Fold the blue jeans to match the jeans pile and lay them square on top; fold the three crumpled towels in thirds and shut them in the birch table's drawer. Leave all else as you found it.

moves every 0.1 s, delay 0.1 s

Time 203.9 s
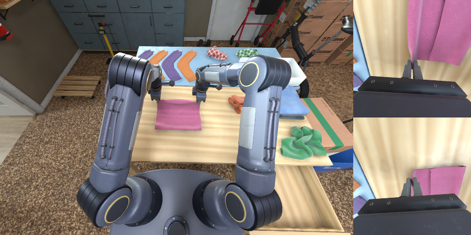C558 R533666381500600510497510401006e555562319 L473666384500600510497510401005e472560318

R499491479511500500500 L499492479511500500500
R499493478511500500500 L499494478511500500500
R499495477511500499500 L499495476511500500500
R499498477510500499500 L499498476511500500500
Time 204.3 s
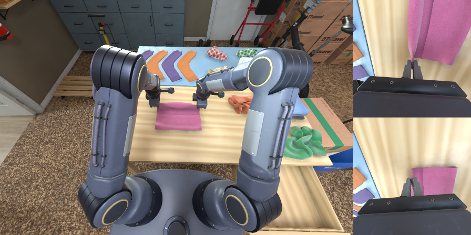C558 R532663372501596526497526404006e553550308 L472663374500597526497526404005e471550307

R499501477510500500500 L499501478510500499500
R499506477510500500500 L499505478510500499500
R499508478509500500500 L499508479509500500500
R499510480509500499500 L500509481509500500500
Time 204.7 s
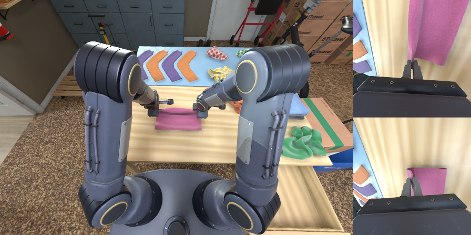C558 R532664364501592539497539408006e542544300 L472664366501592539497539408005e470544300

R500511482509500499500 L500510482509500500500
R499512484508500500500 L498512483509500500500
R500513486508500500500e444525492 L499514485508500500500e497509514
R500513487507500500500e447530493 L500514487507500499500e497511517
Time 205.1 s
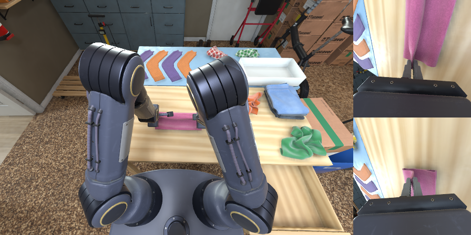C558 R532669356501586550497550414006e518548295 L472669358501586551497551414005e471545301

R499513488507500500500e455531494 L499514488507501499500e501513517
R500513489506500499500 L501512488506501500500e500514517
R501512489505500499500 L501512489505500500500e497514517
R500507493503500500500 L500507493e497509512
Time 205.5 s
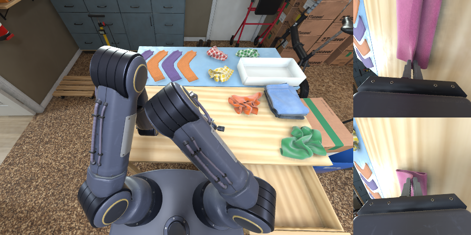C558 R532675351502581559498559419006e498561292 L472675353502580559497559420005e471550308

Le498503505
hold
hold
L500499499501500500500
R501499499 L500499499501500500510
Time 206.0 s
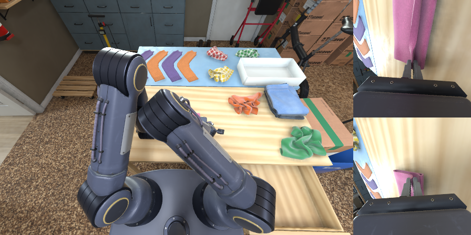C558 R531677349502579561498561421006e494565292 L472677351502579561497561421005e470553311

R501498499498500500504e511491504 L500499500498500500506
R501497500494501500517e528478508 L500497501493500500518
R500496500491500501500 L501496500490500500500
R500496500489500501520 L501496500490500501523
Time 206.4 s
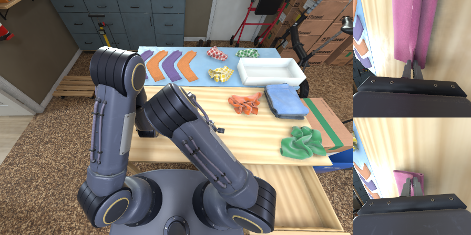C558 R532677349502582557497558418014e499560293 L472677352502582557497558418011e469551310

R500497500488500500500 L500497500489500501500
R500498499488500500500 L500498500488499500500
R500499499488500500500 L500499499487499500500
R500500499487500501500 L501500498487500501500
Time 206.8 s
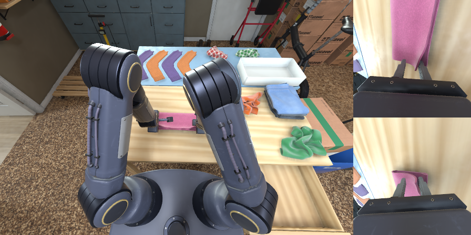C558 R532675350502591542497542410034e519549298 L472676352501590543497543410034e469547305

R501501499488500501500 L501500498488500501500
R501500499488500500500 L500500498488500500500
R499500497489500500500 L499501498489500500500
R499500497490500501500 L499501498490500500500
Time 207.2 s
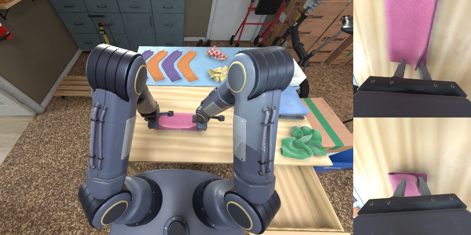C558 R532676350501597525497525403034e542547305 L472676351501597525497525403034e471547305

R500501498493500501500 L500500498493500500500
R500500498
R499500498499500500500
hold
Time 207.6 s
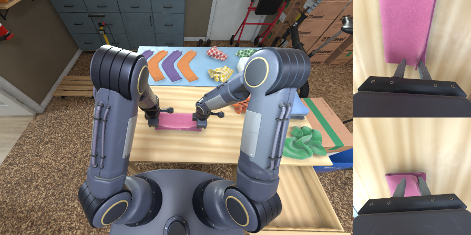C558 R532676349500599515497515401034e551549307 L472676351501599514497514401034e472549306

hold
R499494485496500500500 L498494485496500500500
R499488472493499500500 L497488472493500500500
R500484478495495500500 L496483474495499499500
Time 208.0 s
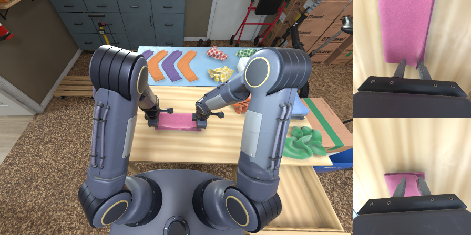C558 R531675346501599512496512401034e552549307 L471675348500599512497512401034e472548304

R502484491497490500500 L494482483498498498500
R504485498497487499500 L491481490499497497500e486486485
R506485500498485499500 L488479492499496496500e482486484
R505487500499485500500 L485479493499496496500e479487484
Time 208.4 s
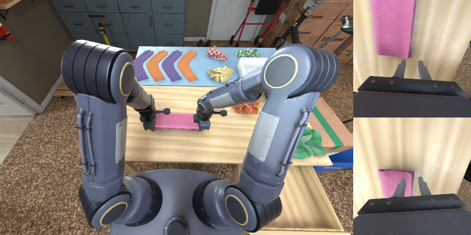C558 R532669341500600505510505401034e558545302 L469668341503600507500507400034e467541297

R504490499499485500503 L484479494500497496500e477489484
R502494501499484499500 L484480495500497494500e474490484
R500498502499483500505 L484482495500496493500e473492485
R499500503500483501500 L484484495501496493500e472493486
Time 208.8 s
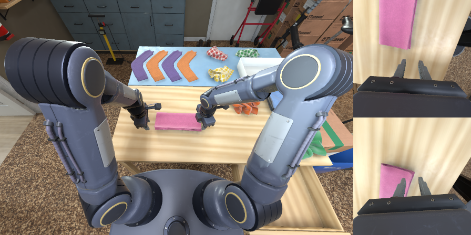C558 R534664342500600504533504406034e564545300 L462658338510599507506506400034e456536290

R500500505500483501503 L483484496501497493500
R500501507500482501500 L482484496501497493500
R500501508500482501503 L481485497501497493500
R500501509500482501500 L482486497501497493500
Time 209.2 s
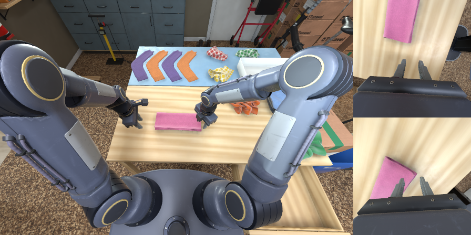C558 R534665344497600503557504418042e568547302 L454652337521597509512507401034e443533283

R499501509500483501503e511510508 L483486497501497493500
R499502509500483501500 L483486497501497492500
R500502509500482501503 L483487497501497492500
R499502509500482501500 L485487497501497493500
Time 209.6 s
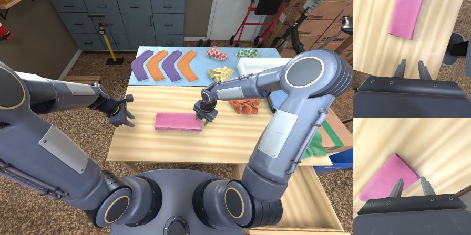C558 R534665348495600502575505434048e572551305 L447646336530595512517507402034e434532276

R499502507500484501500 L488487496501497493500
R499502506501484502500 L490488496501496492500
R499503505501484502500 L492488496501495491500
R499504505501485502500 L494488496501495489500
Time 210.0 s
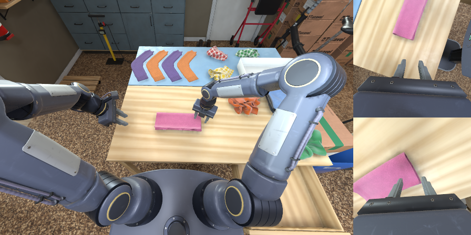C558 R533667352493600500591506458051e575555308 L441640335542590515523506403034e428533271

R498506504502486503500 L495489496502494488500
R498508504502486503500 L496489496503494487500
R498509503502487503500 L497489495502494488500
R497509503502487503500 L498490496502494488500
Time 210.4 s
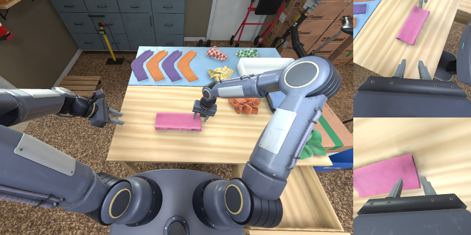C558 R532670354489599500597511480051e578558311 L438635333555580522532504405034e425533268

R498508502501488502500 L499491496502495489500
R498505501501493501500 L499494497
L500498498500499498500
hold
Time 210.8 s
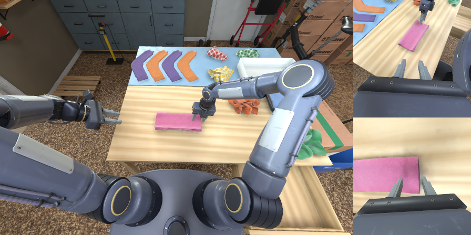C558 R531673355486599500599514496051e580562313 L437632332564571528539500408034e424533267

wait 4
L501500499
hold
hold
hold
R500505499
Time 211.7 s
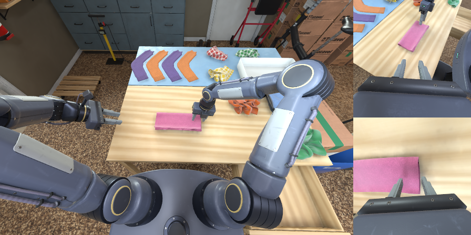C558 R531673355486599501599514496051e580562313 L438632332565571528539500408034e424533268

R500511500
R500513500 L501499499
R499512499500499500500
R500506499
